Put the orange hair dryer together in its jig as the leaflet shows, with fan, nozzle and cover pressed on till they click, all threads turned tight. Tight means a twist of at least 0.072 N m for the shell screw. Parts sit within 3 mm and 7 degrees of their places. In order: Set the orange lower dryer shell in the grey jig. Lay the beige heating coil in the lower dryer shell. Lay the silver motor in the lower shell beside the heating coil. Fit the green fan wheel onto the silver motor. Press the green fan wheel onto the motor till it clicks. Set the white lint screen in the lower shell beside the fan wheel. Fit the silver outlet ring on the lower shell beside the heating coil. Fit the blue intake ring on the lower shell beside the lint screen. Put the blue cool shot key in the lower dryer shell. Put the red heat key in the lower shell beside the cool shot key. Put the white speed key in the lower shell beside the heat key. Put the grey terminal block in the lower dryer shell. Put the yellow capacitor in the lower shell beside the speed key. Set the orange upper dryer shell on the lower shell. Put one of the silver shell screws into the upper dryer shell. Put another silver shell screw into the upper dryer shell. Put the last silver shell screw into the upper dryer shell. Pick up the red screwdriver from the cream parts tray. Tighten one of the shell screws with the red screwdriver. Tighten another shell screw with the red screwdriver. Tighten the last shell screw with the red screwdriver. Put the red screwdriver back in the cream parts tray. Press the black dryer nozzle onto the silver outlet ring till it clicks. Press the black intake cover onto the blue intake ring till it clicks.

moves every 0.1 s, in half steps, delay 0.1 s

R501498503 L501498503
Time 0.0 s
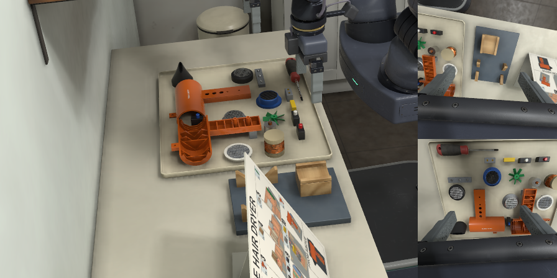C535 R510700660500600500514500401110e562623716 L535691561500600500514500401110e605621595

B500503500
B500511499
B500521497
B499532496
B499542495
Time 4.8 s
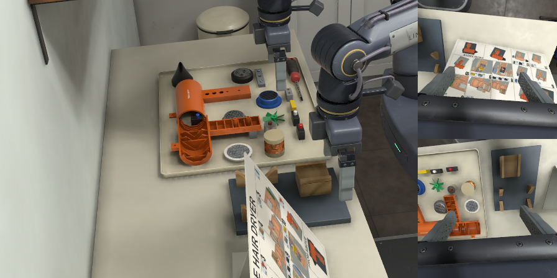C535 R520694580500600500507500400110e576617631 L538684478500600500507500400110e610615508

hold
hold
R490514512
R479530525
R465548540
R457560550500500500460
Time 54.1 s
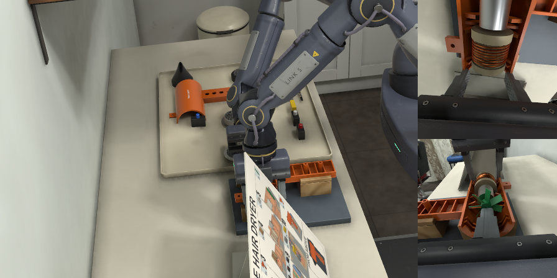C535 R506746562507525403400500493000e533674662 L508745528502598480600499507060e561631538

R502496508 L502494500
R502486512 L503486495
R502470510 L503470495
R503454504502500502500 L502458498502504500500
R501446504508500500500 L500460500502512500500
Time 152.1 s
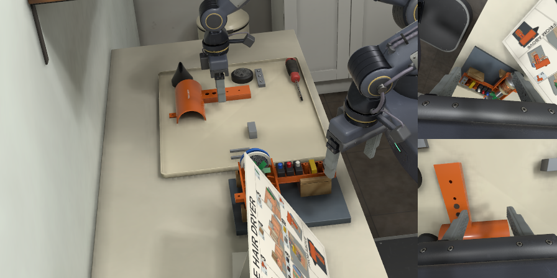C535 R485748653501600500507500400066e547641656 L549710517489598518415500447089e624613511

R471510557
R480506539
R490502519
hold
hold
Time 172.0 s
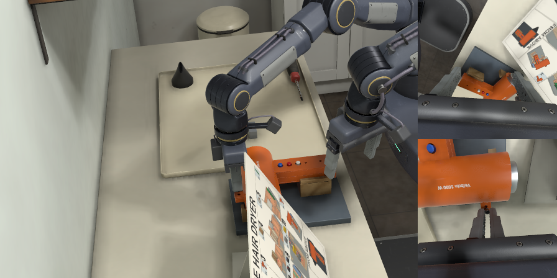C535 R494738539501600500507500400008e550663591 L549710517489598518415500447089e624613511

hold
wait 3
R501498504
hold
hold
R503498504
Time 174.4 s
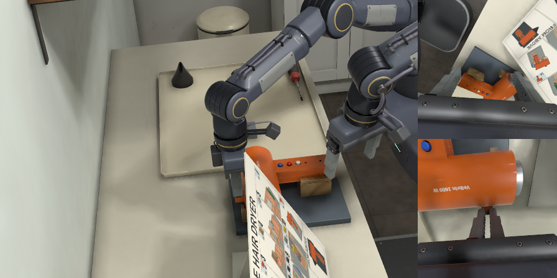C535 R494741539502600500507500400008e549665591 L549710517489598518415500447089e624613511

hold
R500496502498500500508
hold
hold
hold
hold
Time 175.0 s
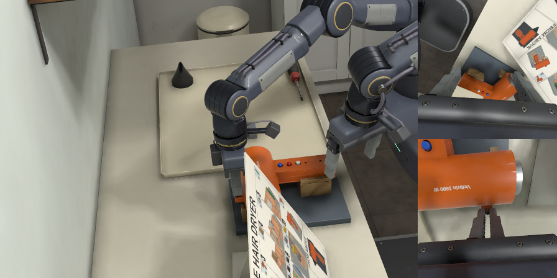C535 R494741539502600499507499400008e549665592 L549710517489598518415500447089e624613511

hold
hold
hold
R503476504
R503454505
R506446517500504500500
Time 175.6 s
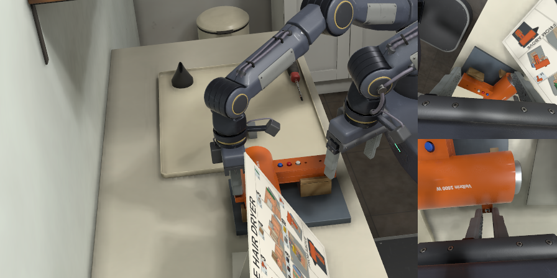C535 R494738540502600499507499400016e549664592 L549710517489598518415500447089e624613511

R507454533500510500500
R509468553500514500500
R513484571500518500500
R515494589500524500500
R515494603500528500503
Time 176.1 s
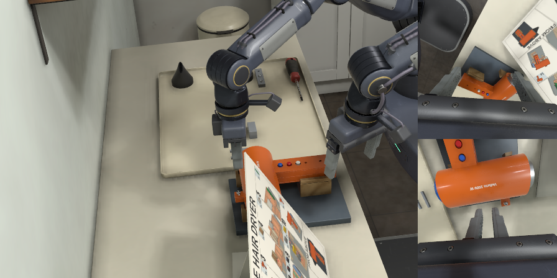C535 R496730552502600499495499400016e552650600 L549710517489598518415500447089e624613511

R517496609500528500500
R519500610502528500500
R519506612502528500500
R519510608500528500500
R517514611500530500500
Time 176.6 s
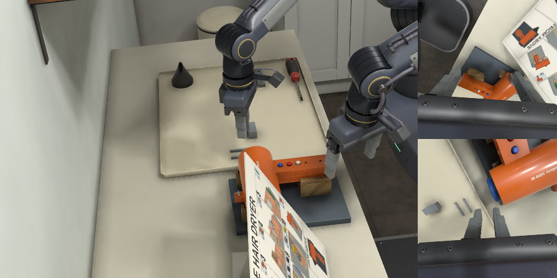C535 R500730581501600499469499405019e557633617 L549710517489598518415500447089e624613511

R517518609502530500500
R517522611502528500500
R519522608500528500500
R519522608500528500500
R516522605502528500500
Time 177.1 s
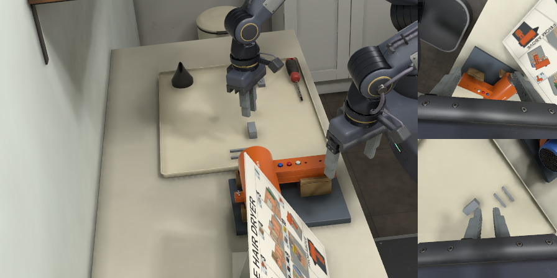C535 R505736610501600498445499417019e560627631 L549710517489598518415500447089e624613511

R516522607502528500500
R517522609500528502500
R519522608500528502500
R518522605500528500500
R516524607502530500500
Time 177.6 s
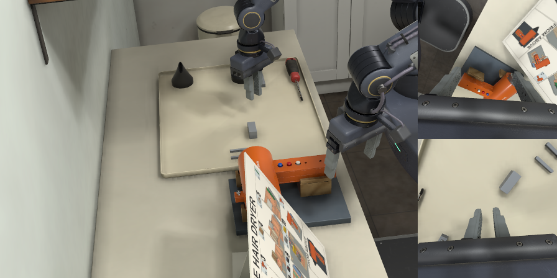C535 R509742638500600499425499433019e561625643 L549710517489598518415500447089e624613511

R517524609502530500500
R518522607500528500500
R518522607500528500500
R517520599502526500500
R513518593502524500500
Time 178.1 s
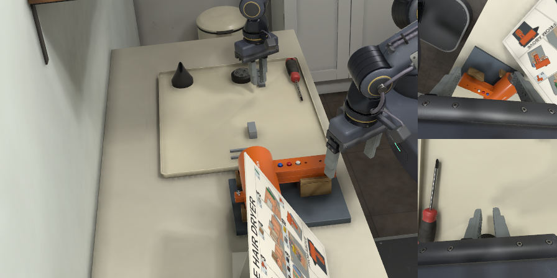C535 R513749667500600499410500456019e560627655 L549710517489598518415500447089e624613511

R510514569500518502500
R509510545500512502500
R505504523
R502500508502502500500
hold
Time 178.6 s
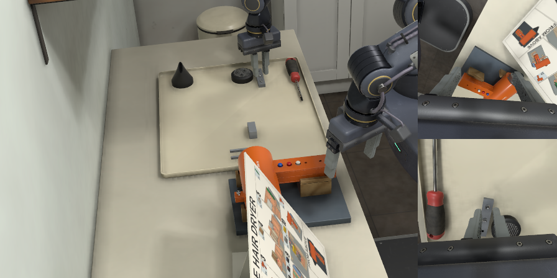C535 R515752681500600500406500467019e559630662 L549709517489598517415500447089e624613511

R502498498500500500500
R502500500
R502510498
R501522496
R502526498
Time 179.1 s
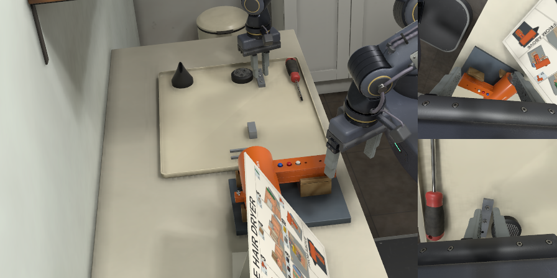C535 R515753680500600500405500467019e558631662 L549710517489598517415500447089e624613511

R502522500
R502510500
hold
hold
R502498500500500500497
hold
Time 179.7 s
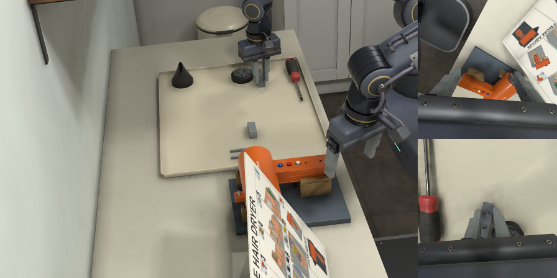C535 R515757680500600500405500467019e556634663 L549710517489598517415500447089e624613511

hold
hold
R500500500500500500497
hold
R502498500500500500497
hold
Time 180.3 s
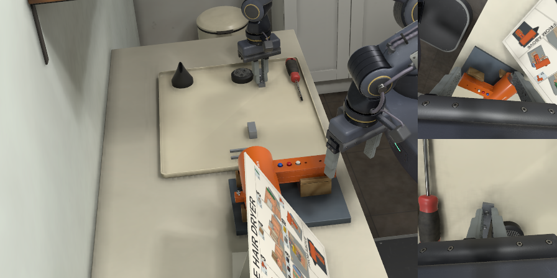C535 R515757680500600500406500467013e555634663 L549710517489598517415500447089e624613511

R502498500500500500497
hold
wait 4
R502500500
R502500498
hold
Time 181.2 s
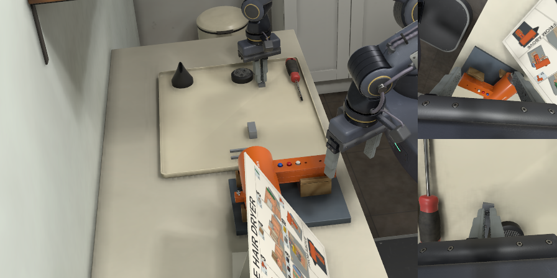C535 R515757680500600500406500467008e556634662 L549710517489598517415500447089e624613511

hold
hold
R502490500
R502480500
R502470500
R502466498
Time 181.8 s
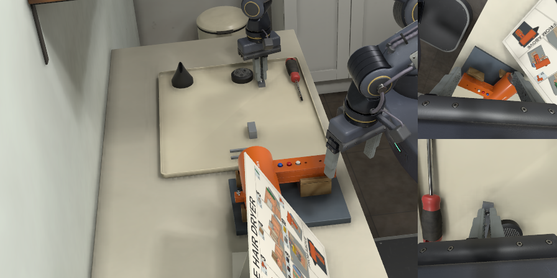C535 R515754680500600500406500467008e557632662 L549710517489598517415500447089e624613511

R504472489500496500500
R505480474500492500500
R508484451500484500500
R512484430500478500500
R515484413500474500500
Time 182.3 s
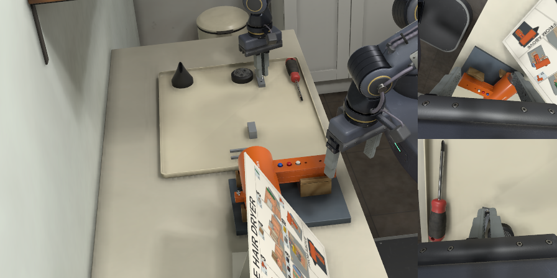C535 R516748672500600500409500459008e561628659 L549710517489598517415500447089e624613511

R516482401500470500500
R518482392500466500500
R518482392498466500500
R518482392498466500500
R518482392500466500500
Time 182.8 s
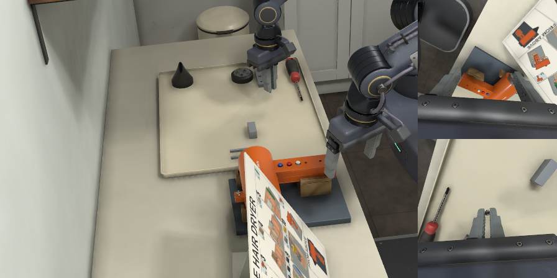C535 R520744645500600500424500435008e566622649 L549710517489598517415500447089e624613511

R519482394500466500500
R520482392500466500500
R519482394500468500500
R518482392498468500500
R517482394498466498500
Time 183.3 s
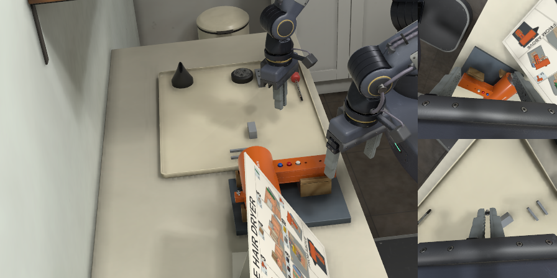C535 R525739616500600500448500415008e569619636 L549710517489598517415500447089e623613511

R517484396500466498500
R517484394500468500500
R518482392498468500500
R518480392498466500500
R518482398498466500500
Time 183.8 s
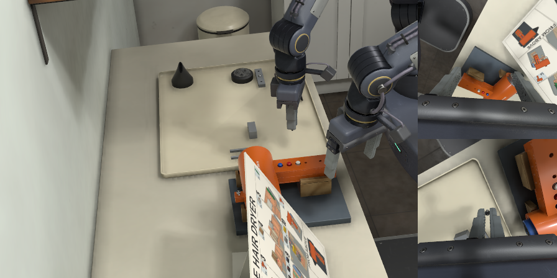C535 R529735587500600500476500403008e571620624 L549710517489598518415500447089e623613511

R518482398500468500500
R515484405500470500500
R514490419498474500500
R510500443498482500500
R507514466500490500500
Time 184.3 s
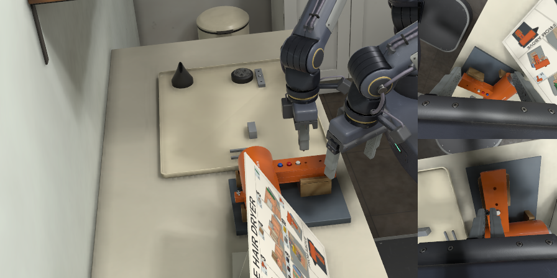C535 R533732562500600500503500400008e571624612 L549710517489598518415500447089e624613511

R503526485500494500500
R503520495
R502506500498500500500
hold
hold
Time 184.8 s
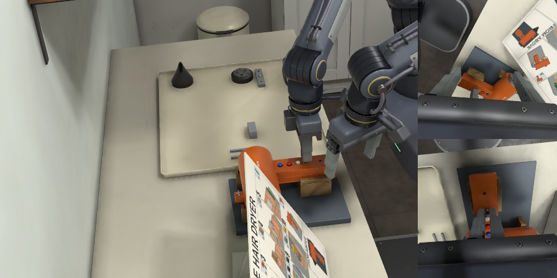C535 R533735558501600500507500400008e569627608 L549710517489598518415500447089e624613511

hold
hold
R501498504
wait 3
R501500504500500502500
R501502506501500506500
R503504505500500508500
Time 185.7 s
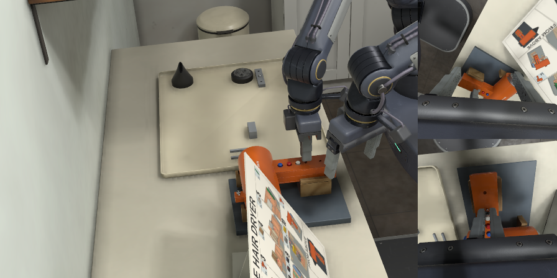C535 R533736559500600500507500400008e569627608 L549710517489598518415500447089e624613511

R503506504499500506500
R500510502501500504500
R500510502
R502498502
hold
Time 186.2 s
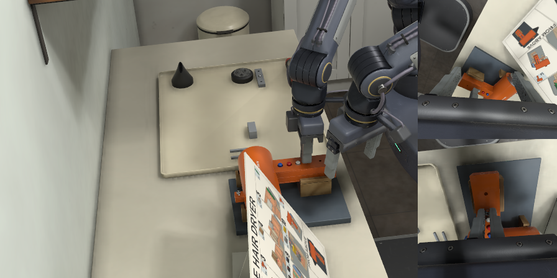C535 R533737559496600501507501400008e571627606 L550710517489598518415500447089e623613511

hold
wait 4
R500494502
R500488502
hold
hold
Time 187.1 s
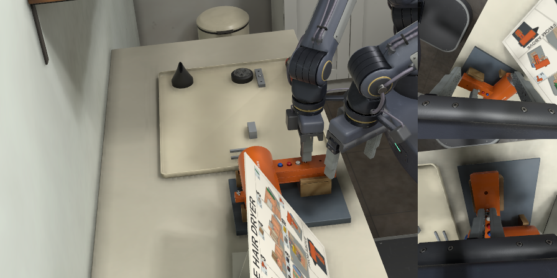C535 R533736559496600500507501400008e571626607 L549710517489598518415500447089e624613511

R502498502
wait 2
R502500502499500496500
R500502502498498492500
R500504502
R500506502499500496500
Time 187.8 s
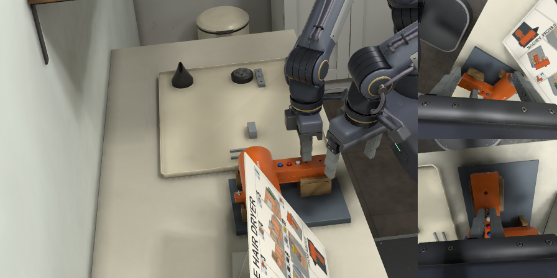C535 R533736559499600500508500400008e570627608 L549710517489598518415500447089e623613511

R502508502
R502510502
R502498502
hold
hold
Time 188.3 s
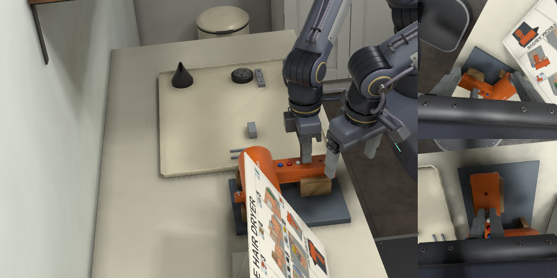C535 R533737559500600500508500400008e569628608 L549710517489598518415500447089e623613511

hold
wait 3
R502492502
R502488502
hold
R500496502
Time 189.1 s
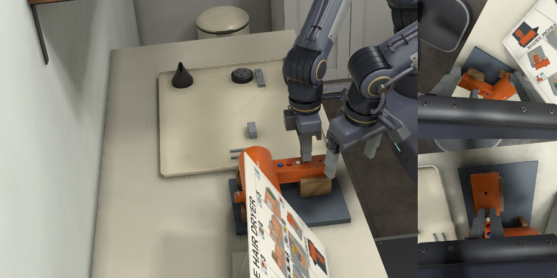C535 R533736559500600500507500400008e569627608 L549710517489598518415500447089e624613511

hold
hold
hold
R500502502
R500504502500500498500
R500506502
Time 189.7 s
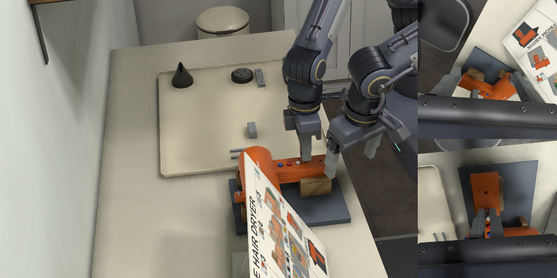C535 R533736559500600500508500400008e569627608 L549710517489598518415500447089e624613511

R500508502
R502508502
R502506502
R500504502
R502498502
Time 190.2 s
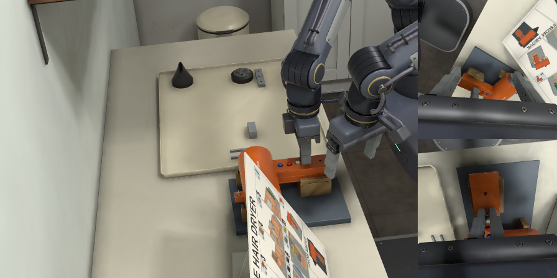C535 R533738559501600500508500400008e568628607 L549710517489598518415500447089e624613511

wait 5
R503498504500500500508
hold
hold
R500498502
hold
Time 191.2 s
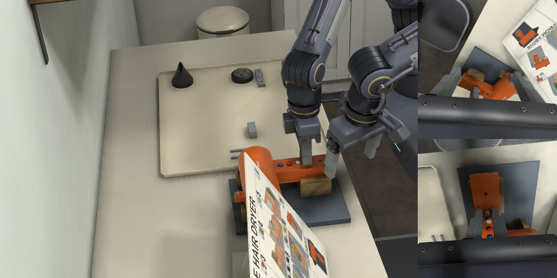C535 R533738559501600500508500400016e568628607 L550710517489598518415500447089e624613511

hold
hold
R502482508
R499468516500502500500
R496470531500504500500
R496486548500506500500
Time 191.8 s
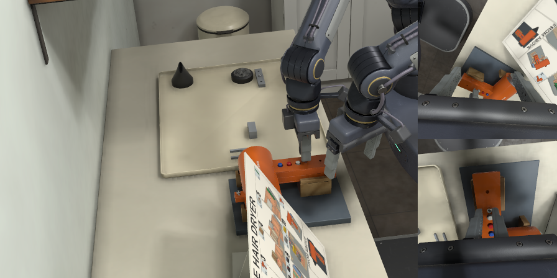C535 R533735561501600500507500400016e569627609 L549710517489598518415500447089e624613511

R492498569500508500500
R489506584500510500503
R487512595500512500500
R488514601500512500500
R487514605500512502500
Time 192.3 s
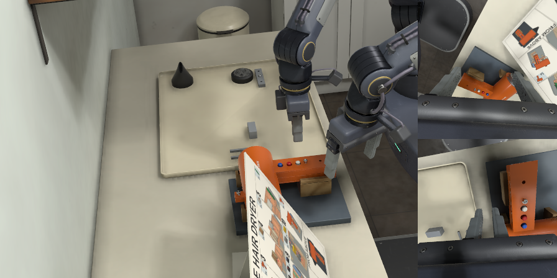C535 R530735579501600500499500400016e569622621 L549710517489598518415500447089e623613511

R487514603500512502500
R487514603500512500500
R487514605502512500500
R487514605502512500500
R487514603500512500500
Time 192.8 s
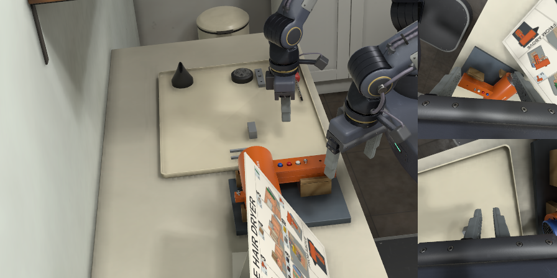C535 R526739606501600500488500401019e568620635 L549710517489598518415500447089e623613511

R485514603500512500500
R487514603500512502500
R487516603500512502500
R489516602500512500500
R485514605502512500500
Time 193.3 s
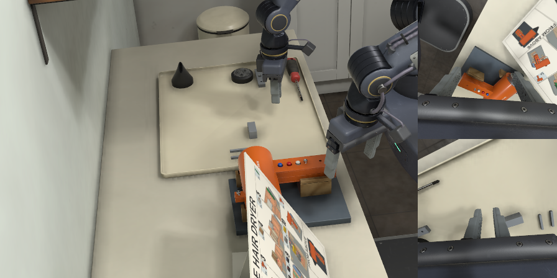C535 R522743634500600499477500403019e567621648 L549710517489598518415500447089e624613511

R487514603502512500500
R486514601500512502500
R487514603500512502500
R487514603500512500500
R486516601500512500500
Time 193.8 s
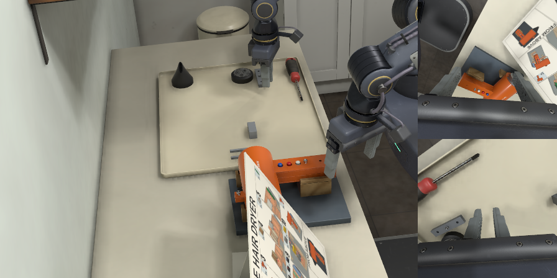C535 R518747662500600500466500406019e565625660 L549710517489598518415500447089e624613511

R488514597502512502500
R489510586502510502500
R493508563500506500500
R495506544500504500500
R498502521
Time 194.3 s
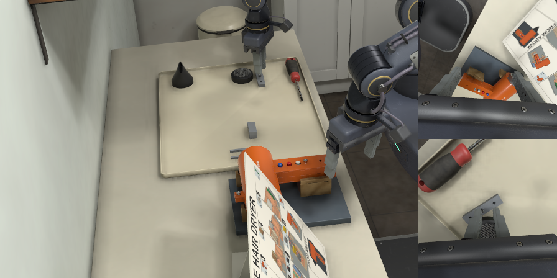C535 R515751685500600500458500409019e562631671 L549709517489598518415500447089e624613511

hold
hold
hold
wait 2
R502498498
hold
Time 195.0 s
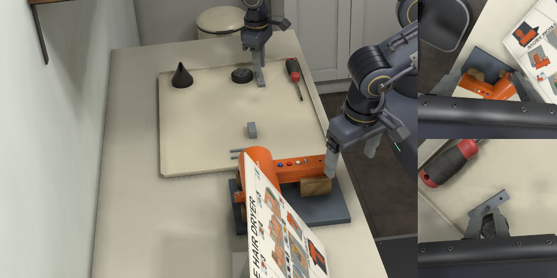C535 R514751688500600500457500410019e562632672 L549710517489598517415500447089e624613511

hold
hold
R502512500500502500500
R502524500
R504528499
R502522500
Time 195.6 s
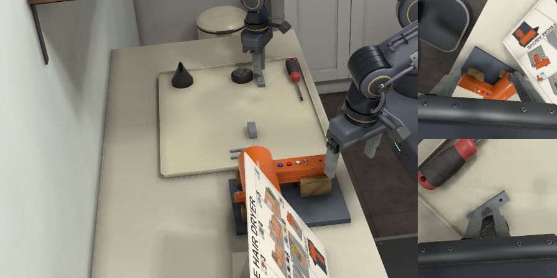C535 R515754687500600500456500410019e560633672 L549710517489598517415500447089e624613511

R502512500
hold
hold
R502498500500500502497
hold
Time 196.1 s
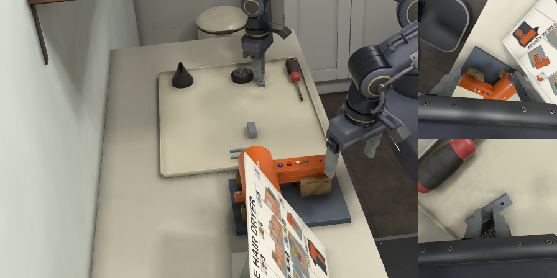C535 R515757687500600500456500410019e558635672 L549710517489598517415500447089e624613511

R502498500500500500500
hold
R502498498500500500497
hold
R502498500500500500497
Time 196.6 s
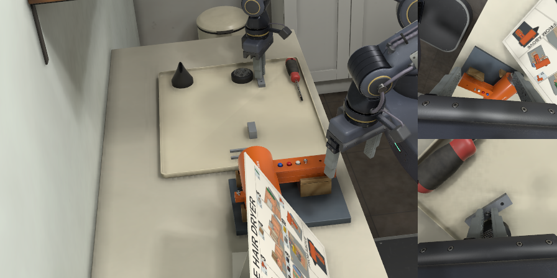C535 R515757687500600500456500410013e559635672 L549710517489598517415500447089e624613511

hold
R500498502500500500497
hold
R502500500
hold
